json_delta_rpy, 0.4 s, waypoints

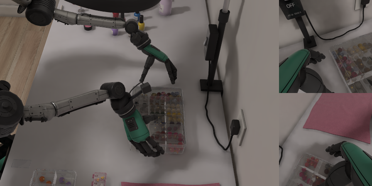R 687 -126 75, 60 41 -69, 16 -90 -40, 96, tips 15 -12 123, 21 106 124, 4 106 125, -13 107 122, -28 104 102. L 690 165 50, 1 -43 -90, -100 0 -1, 96, tips 15 12 123, 21 -106 124, 4 -106 125, -13 -107 122, -28 -104 102. Camera 619 -983 1066, 0 73 -69, 100 3 4

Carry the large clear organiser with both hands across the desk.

{"right": {"position": {"x": 1.2, "y": 24.3, "z": -22.4}, "thumb": {"thumb_x": 0.0, "thumb_y": 0.1, "thumb_z": 0.0}}, "left": {"position": {"x": 0.2, "y": -23.4, "z": -23.0}, "rotation": {"roll": 0.1, "pitch": -0.1, "yaw": 0.1}}}
